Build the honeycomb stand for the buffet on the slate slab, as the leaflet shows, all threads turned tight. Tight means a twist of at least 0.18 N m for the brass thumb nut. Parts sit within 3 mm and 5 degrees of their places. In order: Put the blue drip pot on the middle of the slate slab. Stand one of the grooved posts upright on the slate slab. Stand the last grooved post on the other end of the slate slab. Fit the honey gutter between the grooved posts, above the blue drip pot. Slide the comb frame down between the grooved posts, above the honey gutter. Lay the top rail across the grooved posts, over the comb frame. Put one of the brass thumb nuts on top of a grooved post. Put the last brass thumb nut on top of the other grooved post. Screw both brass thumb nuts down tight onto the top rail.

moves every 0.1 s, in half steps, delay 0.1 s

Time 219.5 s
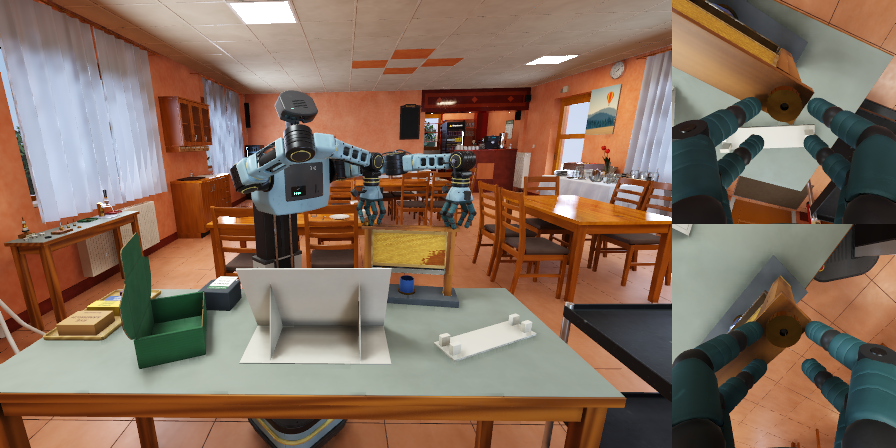C514 R533573554499600500442499582033t519476631i519525631m481524631r481476631e473501510 L608572534499600500594501534036t518526631i519474631m481474631r481526631e561522595

L494500503
R494498500499500499500 L494502503499500499500
L493502504
L494502503
R497500500t500504500i500496500m500495500r500505500 L494500503t500490500i500505500m500509500r500495500
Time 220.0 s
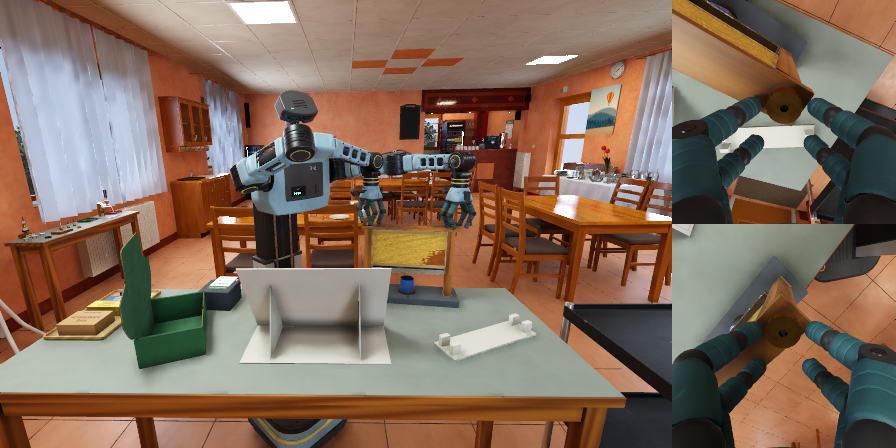C514 R533573554500600500442500582033t519476631i519525631m481524631r481476631e473500510 L608573534500600499594500534036t518526631i519474631m481474631r481526631e562523596

hold
Rt500504500i500496500m500495500r500505500 Lt500495500m500504500
Rt500504500i500496500m500495500r500505500 Lt500501500i500504500m500504500r500495500
Rt500499500i500496500 Li500505500r500495500
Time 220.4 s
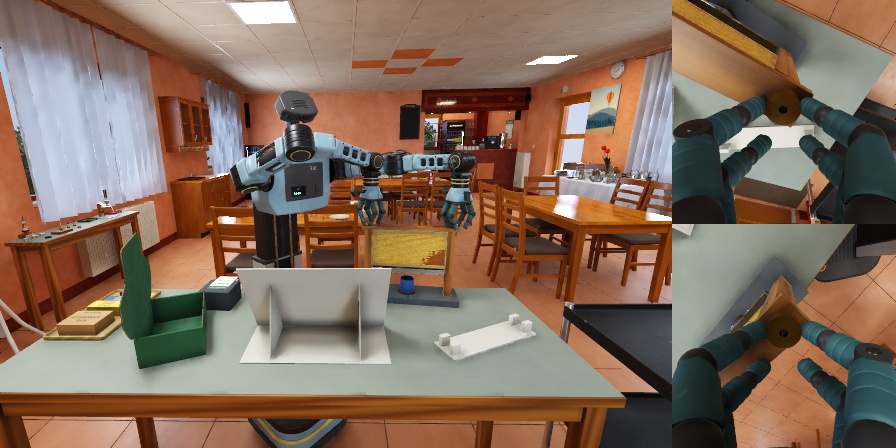C514 R533573554500600500442500582026t519479631i519521631m481520631r481481631e473501511 L608573534500600499594500534025t518520631i519478631m481481631r481522631e562523596

Rt500501499i500497499m500498499r500502499
Rt500505499i500493498m500494498r500506498 Lt500496499i500503499m500502499r500498499
Rt500509497i500489496m500490496r500510496 Lt500492498i500507498m500506498r500494498
Rt500509497i500488496m500490496r500510496 Lt500489497i500511496m500511496r500490496
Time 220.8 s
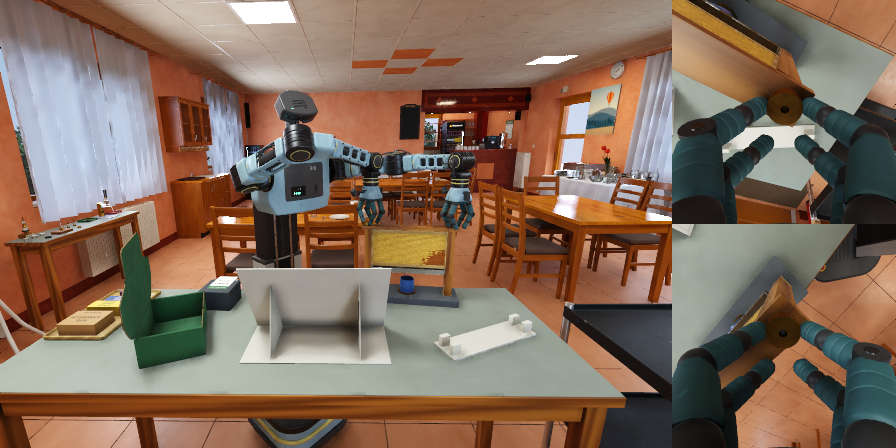C514 R533573554500600500442500582024t519480631i519520631m481515630r481485630e473501511 L608573534500600499594500534024t518520631i519480631m481484630r481517630e562523596

Rt500509497i500487496m500492497r500508497 Lt500491497i500512495
L492498500501516499500t500491497i500514495m500507497r500493497
L486498500501546499500r500496499e499494499
L482498499500572500500m500502500
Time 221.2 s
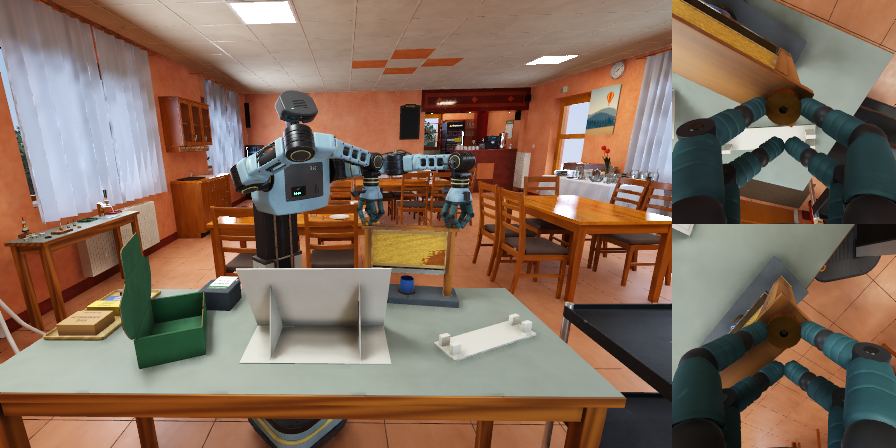C514 R533573554500600500442500582022t519481630i519520631m481507627r481493627e473501511 L608573534500600500595500530022t518519631i519480631m481493627r481508627e562523596

L480498501500588500500
L479498502500594500500
L479498505500596500500
L479498508500596500500
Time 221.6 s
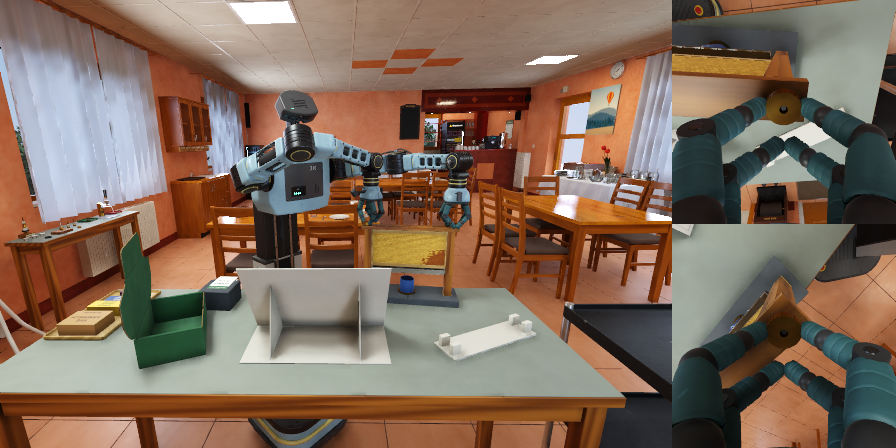C514 R533573554500600500442500582022t519481630i519520631m481507627r481493627e473500510 L605573534500600500597500475022t518519631i519480631m481494627r481508627e563522599

L480498509500596500500
L483498509500580500500
L487498507500552500500
L492498503
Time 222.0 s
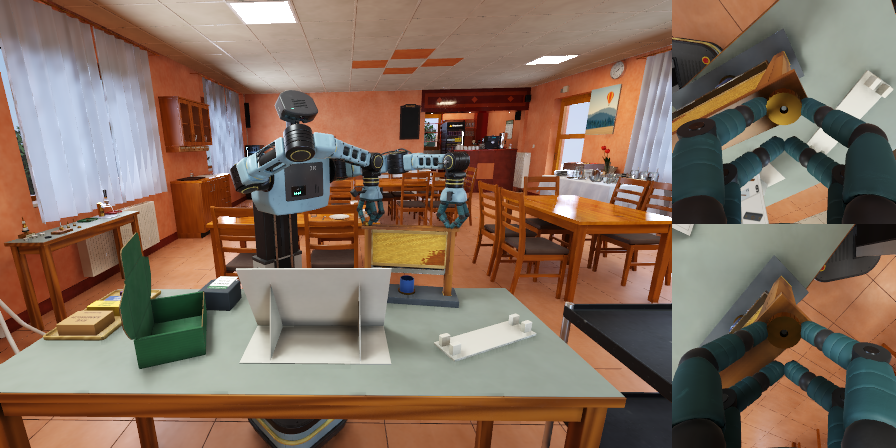C514 R533573554500600500442500582022t519481630i519520631m481507627r481493627e473500510 L604573535500600500577500437022t518519631i519481631m481494627r481508628e564522602

hold
hold
hold
R496498499500508500500t500511497i500483494m500495498r500505498 L493498504500514500500t500488496i500517494m500505498r500495498
R497498497500514500500t500518493i500472487m500484492r500516492 L492498506500530500500t500481492i500528487m500515491r500484491
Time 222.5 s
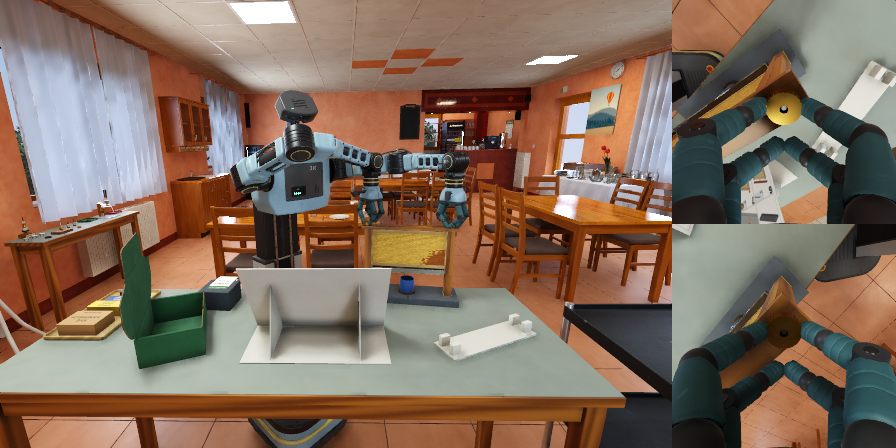C514 R533573554500600500442500582022t519481630i519520631m481507627r481493627e473500510 L603573535500600500573500431022t519519631i519481631m481494627r481508628e565522602

R497498497500520500500t500524489i500464480m500477485r500523485 L490498507500542500500t500475488i500535480m500522485r500477485
R497498497500522500500i500464479 L490498507500546500500i500535480m500522485
R497498497500524500500t500524489i500463479m500477485r500523485 L490498507500546500500t500474488i500536479r500478485
R497498497500524500500 L490496507500546500500
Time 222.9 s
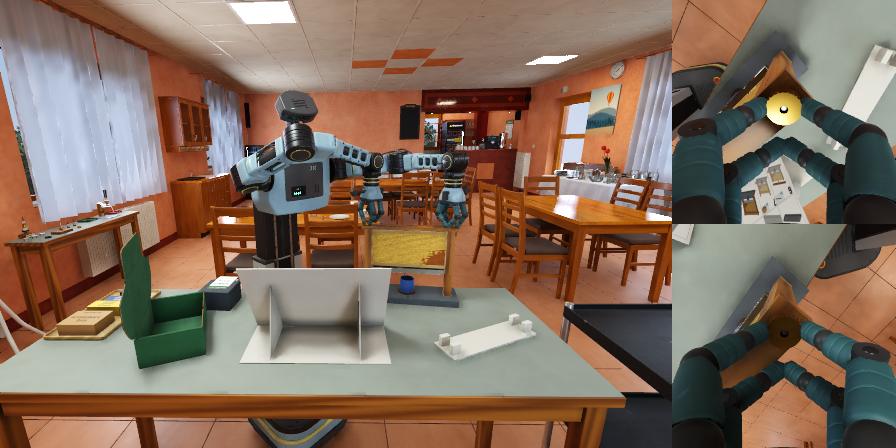C514 R534573554500600500450500587020t519482630i519519631m481505627r481495627e473500511 L603573536500600500558500419020t519518630i519481630m481496626r481506627e565522604

R497498497499526499500 L492496509500548500500
R497498497499526499500 L492498509500548500500
R497498497500526500500 L492498509500548500500
R497498497500524500500 L492496509500548500500
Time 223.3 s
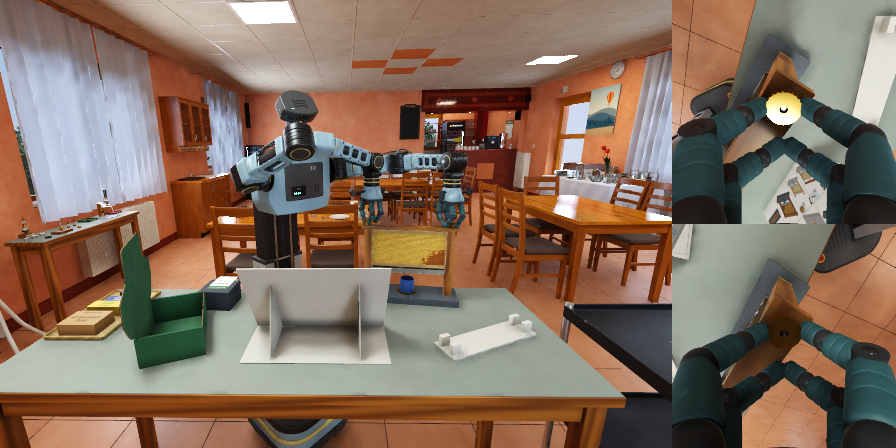C514 R534573553500600500464500593020t518482630i519519631m481505627r481495627e472499511 L602573537499600500531500405020t519518630i519481631m481496626r481506626e566522605

R498498496500524500500 L495496509500548500500
R497498494500526500500 L495496509500546500500
R496498496500526500500 L495498509500546500500
R496498496500524500500 L495498509500544500500
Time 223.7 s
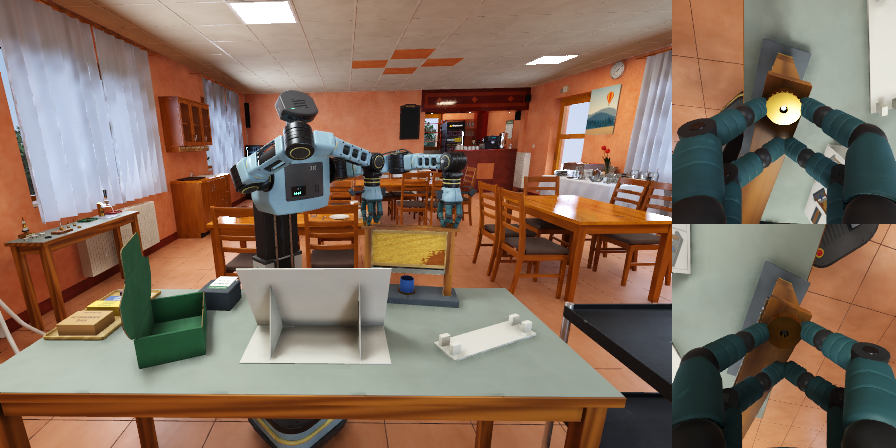C514 R534573552499600500477500597020t518482630i519519631m481505627r481495627e472499511 L602573538499600500504500400020t519518630i519481631m481496626r481506626e566522607

R496498499499518499500 L496496507500532500500
L496496504500518500500
hold
R496498499500502500500
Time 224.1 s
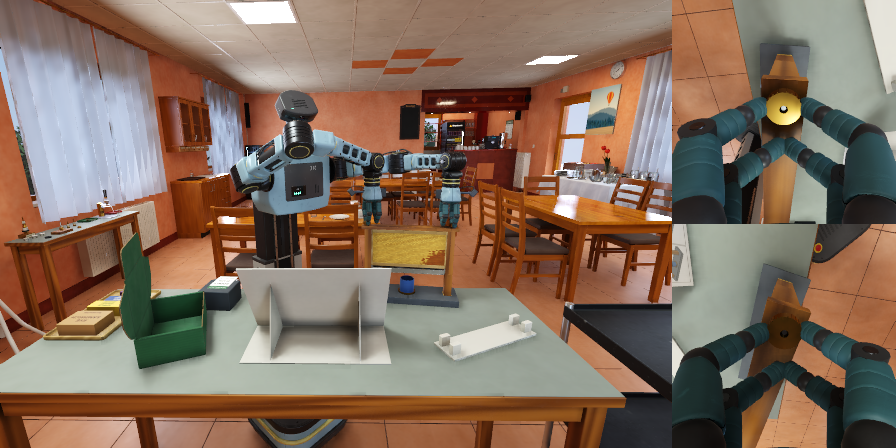C514 R534573552500600500485500599020t518482630i519519631m481505627r481495627e472498512 L602573539499600500488500401020t519518630i519481631m481496626r481506626e567522607

hold
hold
hold
hold
hold
